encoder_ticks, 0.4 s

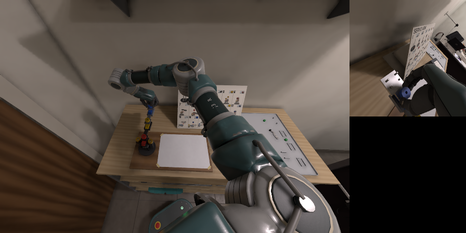R joints 93 17 -109 63 82 -108 149, 619 -150 210, 0 0 -100, -27 -96 0, 20, tips 15 29 124, 24 63 125, 7 64 125, -10 43 56, -22 42 51. Torso joints 773. Base. Head -29 50. Camera 123 -40 690, 56 -31 -77, -49 -87 0
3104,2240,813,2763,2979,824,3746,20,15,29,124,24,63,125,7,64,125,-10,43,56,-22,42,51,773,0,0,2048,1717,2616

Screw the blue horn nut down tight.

3152,2324,775,2967,2864,944,3553,26,14,26,124,24,67,125,7,68,125,-10,41,56,-21,41,52,771,0,0,2048,1718,2616
